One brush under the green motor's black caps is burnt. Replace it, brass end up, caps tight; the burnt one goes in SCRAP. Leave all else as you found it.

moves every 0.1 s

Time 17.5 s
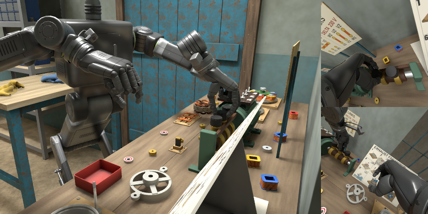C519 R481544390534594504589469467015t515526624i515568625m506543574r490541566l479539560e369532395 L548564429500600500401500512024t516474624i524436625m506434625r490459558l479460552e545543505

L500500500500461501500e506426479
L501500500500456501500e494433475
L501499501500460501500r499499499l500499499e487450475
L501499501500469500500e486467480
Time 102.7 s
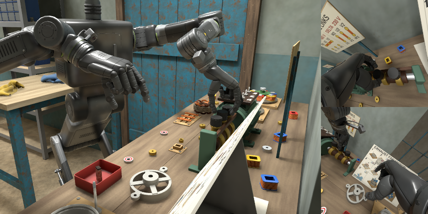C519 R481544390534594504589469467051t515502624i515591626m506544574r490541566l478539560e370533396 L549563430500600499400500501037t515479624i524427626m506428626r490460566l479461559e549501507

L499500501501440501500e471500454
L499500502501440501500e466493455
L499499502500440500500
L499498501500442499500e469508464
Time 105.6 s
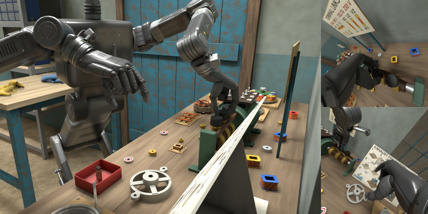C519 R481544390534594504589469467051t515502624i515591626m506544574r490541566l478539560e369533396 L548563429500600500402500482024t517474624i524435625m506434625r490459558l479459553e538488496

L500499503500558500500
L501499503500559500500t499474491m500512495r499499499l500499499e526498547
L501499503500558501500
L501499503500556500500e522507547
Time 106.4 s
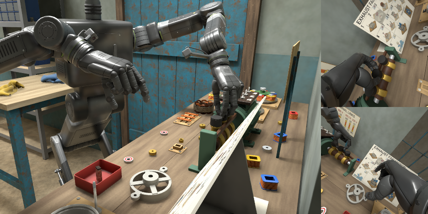C519 R481544390534594504589469467051t515502624i515591626m506544574r490541566l478539560e369533396 L547564430500600500473500596024t516473624i525435625m506433626r490458556l478458551e554492527

L503499502500535500500e509523512
L503499501500535500500e511537508
L503499502500536501500e509544502
L503499501500539501500e506549494
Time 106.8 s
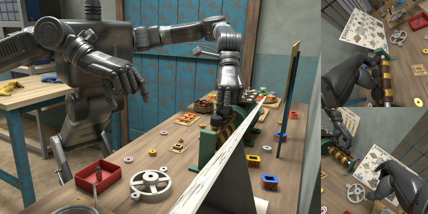C519 R481544390534594504589469467051t515502624i515591626m506544574r490541566l478539560e370534396 L547563430501600501523499597024t516473624i525435625m506433626r490458556l478458551e557504530

L503498501500544501500e500547483
R500502501500500500500 L503499501500548501500
L503499501500553501500
L502499501500554501500
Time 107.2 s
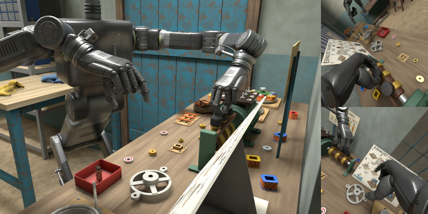C519 R481544390534594503589469467051t515502624i515591626m506544574r490541566l478539560e369533396 L548564430501600500580500560024t516473624i525435626m506433625r490458556l478458551e556518520

L502499501500545501500
L501499500500531501500
L501499501500516500500
hold
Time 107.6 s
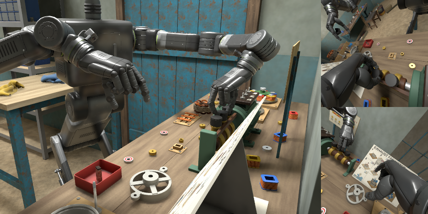C519 R481544390534594504589469467051t515502624i515591626m506544574r490541566l478539560e370533396 L548564430500600499597500526024t516473624i525435625m506433625r490458556l478458551e550520506

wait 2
Lt499487496i498507498m500507497
Lt499500500i500501500m500501500
L501499500t500501500i500499500m500499500
L501499500500497501500t500501500i500499500m500499500
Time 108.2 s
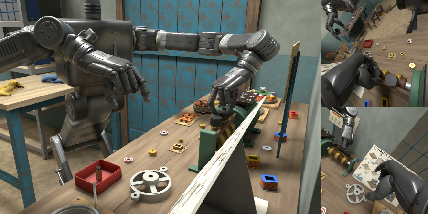C519 R481544390534594504589469467051t515502624i515591626m506544574r490541566l478539560e369533396 L548564430501600500597500526028t516475624i525433626m506431626r490458556l478458551e550519505

L501499501500491501500t500501500i500499500m500498500
L500499501501483501500t500502500i500498500m500498500
L500499502501468500500t499505500i499495500m500496500r500500503l500501502e515499533
L500498502500454500500t499503500i499495499m500497499r500501504l501503503
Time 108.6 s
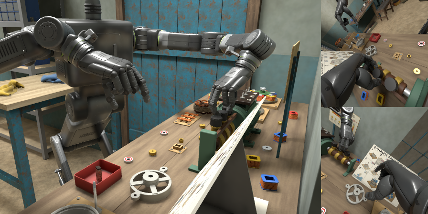C519 R481544390534594504589469467051t515502624i515591626m506544574r490541566l478539560e369533396 L548563430500600501583499555035t516478624i525429626m506428626r490458558l478459552e553520512

L500498503499447500500i499497499m500499499r500503504l500502505
L500498502499447500500i499500500r500501505e511484541
R499499501 L499499501500451501500r500500504l500500502
L498498500499456501500r500499503l501500502e503478519
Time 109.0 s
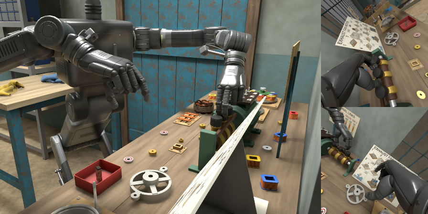C519 R481544391534594504589469467051t515502624i515591626m506544574r490541566l478539560e369533396 L548563430500600500527500596037t515479624i524427626m506428625r490459563l478461557e558514529

L498499500499458500500r500500502
L499498500500458500500r500500502l500500502e498478501
L499498500500458501500l500500502
L499499501500457500500e495483486
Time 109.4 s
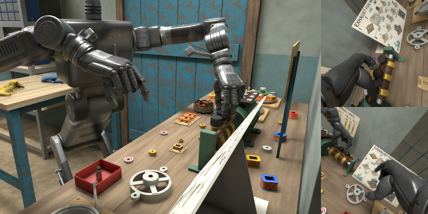C519 R481544390534594504589469467051t515502624i515591626m506544574r490541566l478539560e369533396 L548563430500600500469500595036t515479624i523428626m506428625r490459566l478461559e558506531

L499500501500454500500
L500498500500449500500
L500499500500446500500e487492459
L500499500500445499500
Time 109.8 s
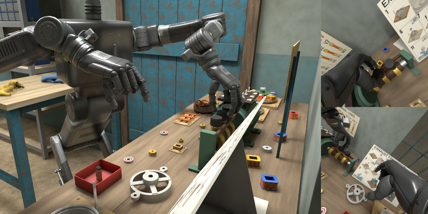C519 R481544390534594504589469467051t515502624i515591626m506544574r490541566l478539560e369533396 L548563430500600500415500552036t515479624i523428626m506428625r490459566l478461560e554502520

L500499500500444499500e480497452
L500500500500443500500
L500501500501444500500e475506453
L500503501501449501500e474500459
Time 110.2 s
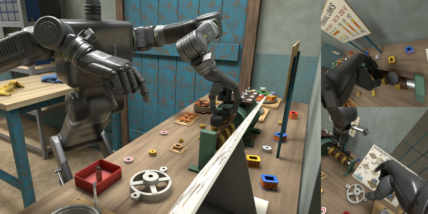C519 R481544390534594504589469467051t515502624i515591626m506544574r490541566l478539560e369533396 L548564429500600500403500477036t515479624i523428626m506428625r490459566l478461560e546502501

L500502500501461500500e476493469
L500500501500475500500e483491481
L500499501500488500500
hold
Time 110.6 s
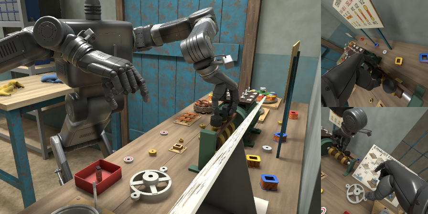C519 R481544390534594504589469467051t515502624i515591626m506544574r490541566l478539560e369533396 L548564429500600500414500448036t515479624i523428626m506428625r490459566l478461560e539500492

hold
hold
Lt500498500i500503500m500501501
L500499502500501500500t500495500i500506500m500504501
Li500506500m500505500
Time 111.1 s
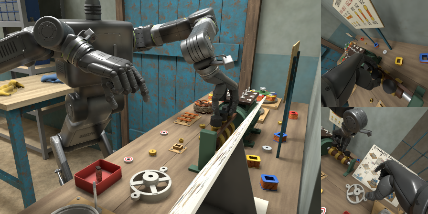C519 R481544390534594504589469467051t515502624i515591626m506544574r490541566l478539560e369533396 L548564429500600500414500449032t516477624i523431626m506429626r490459566l478461560e539500492

L500499502500502500500t499495500i500506500m500506500
L500499501500503500500t499501500i500506500m500506500
L500499501500505500500i500507500m500501500
L500499501500509500500t500489497i499505498m500505497r500500499l500500499
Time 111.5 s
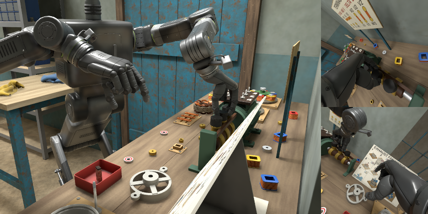C519 R481544390534594504589469467051t515502624i515591626m506544574r490541566l478539560e369533396 L549564429500600500412500452028t515478625i524436626m506433626r490459566l478461560e539500493

L499499501499513500500t502476493i499509496m500509495r500500497l501500497
L499499501499519501500t502472491i498510495m500511495
L499499501500526500500t501479494i499509497m500509497r500500497l501499497e509491516
L499499502500539500500r500500497l501499498
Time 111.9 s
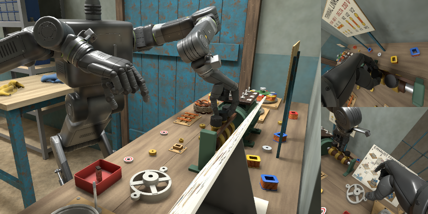C519 R481544390534594504589469467051t515502624i515591626m506544574r490541566l478539560e369533396 L548564429500600500403500477025t516474624i524436625m507434625r490459563l479461556e543498498

L499498502500551500500i499510497l500500498
L499499502500557501500t501480495r500500497l500500498e524498546
L499499502500558501500t501477494i498512497m499511496l500500498
L499499502499557501500t500475492i498513496m499512495r500499497l500499498e519504547
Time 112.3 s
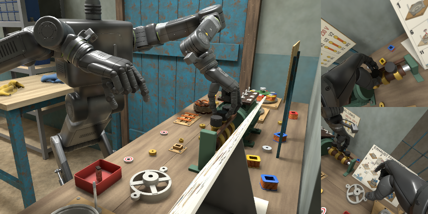C519 R481544390534594504589469467051t515502624i515591626m506544574r490541566l478539560e369533396 L548564429500600501413499550024t519474624i524435626m506434625r490459559l479460554e551496515

L498499502499556500500t498473491i497516495m499513495l500499498
L499499502499550500500t495474490r500499498e510505533
L499499502499543501500t492475491i497516494l500499499
L499499502500539501500i498517494r499499499l500499499
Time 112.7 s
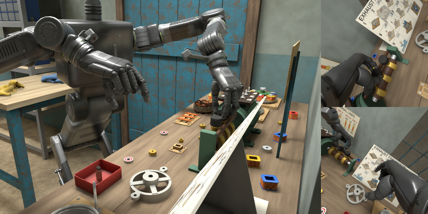C519 R481544390534594504589469467051t515502624i515591626m506544574r490541566l478539560e369534396 L548564430500600500465500594020t526471623i523434626m504436625r490458557l478459552e556498528

L498499502500535501500t486477492e504511509
L498498502499529501500t483478492i498518494r499499499
L500498503499518500500t482480492i498515495m502512495r500499499
hold
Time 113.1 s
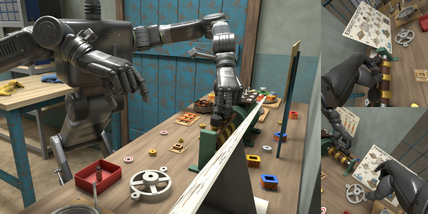C519 R481544390534594504589469467051t515502624i515591626m506544574r490541566l478539560e369533396 L547564429500600499504501600016t526468623i523439625m504435625r490457556l478458551e557502531

Lt492479492i498512496m501512495
hold
hold
Lt496483493i499506497m500511495
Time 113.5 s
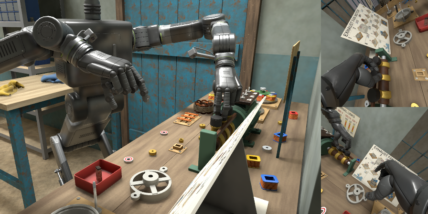C519 R481544390534594504589469467051t515502624i515591626m506544574r490541566l478539560e369533396 L546564429500600499506501600013t524466623i523442624m505434625r490457556l478458551e557503531

L506497503t493499499i500493501m501499499r500502502l500501501
L506495503501499500500t491521502i501479502m501483500r500501505l501502506
L506492502t491531502i501469502m501477501r500502509l501502505
L504487502t492532500i500473500m500478500
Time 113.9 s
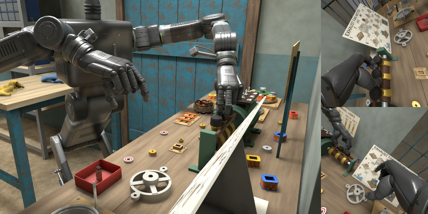C519 R481544390534594504589469467051t515502624i515591626m506544574r490541566l478539560e370533396 L548563430501600500505500600047t517483625i524422626m506419626r490459561l479460555e557502531

L499483503499498500500t497517499i500486499m500489500r500501505l500500502
L495476505497494498500t499505499i500489498l500500502
L492473509495490496500i500496499e497479515
L490471515493485494500i500499500l500500502e496477519
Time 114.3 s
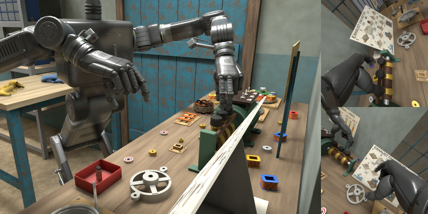C519 R481544390534594504589469467051t515502624i515591626m506544574r490541566l478539560e369533396 L547555432503600496498504600077t514499624i524406625m506408626r490460566l478460558e557498535

L488469519491481493500i500502501
L487469520490480493500
L487468519490479493500
L488470518490480493500
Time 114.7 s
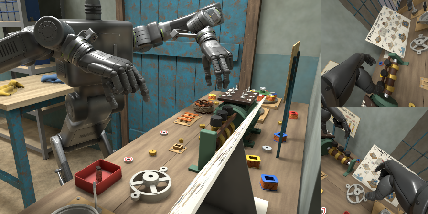C519 R481544391534594504589469467051t515502624i515591626m506544574r490541566l478539560e369533396 L542542439516598485473519594075t515498624i523408626m506408626r490460566l478460559e555491543

L490474516491483493500
L492480512493487495500
L494486508496491497500e496489498
L497493504
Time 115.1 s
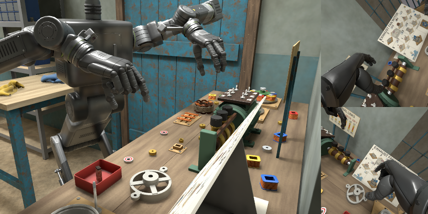C519 R481544390534594504589469467051t515502624i515591626m506544574r490541566l478539560e369533396 L539534444527594479457531585075t515498624i523408626m506408626r490460566l478460559e554487544

L499497502
L500500501500500500500
R500499501
hold
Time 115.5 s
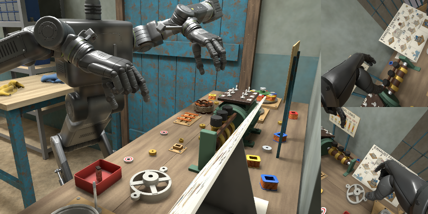C519 R481544390534594504589469467051t515502624i515591626m506544574r490541566l478539560e369533396 L539533444527594479456531584075t515498624i523408626m506408626r490460566l478460559e553486544

hold
hold
hold
hold
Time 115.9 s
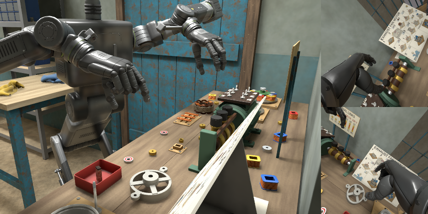C519 R481544390534594504589469467051t515502624i515591626m506544574r490541566l478539560e369533396 L539534444527594479456531584075t515498624i523408626m506408626r490460566l478460559e553486544

hold
hold
hold
hold
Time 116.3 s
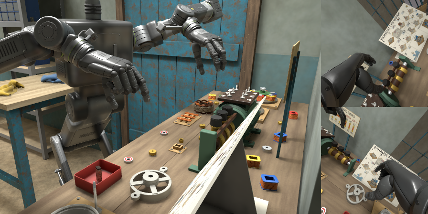C519 R481544390534594504589469467051t515502624i515591626m506544574r490541566l478539560e369533396 L539534444527594479456531584075t515498624i523408626m506408626r490460566l478460559e553486544

done
